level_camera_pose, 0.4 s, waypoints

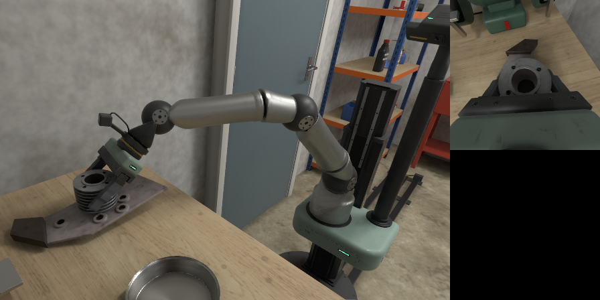R -264 404 538, -60 66 -45, -60 0 80, 85. Base. Camera 471, 4 46 89, 100 -8 0
R434601385440566455440500580085 B500500500

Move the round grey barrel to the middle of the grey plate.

R434603385439566455440500580075
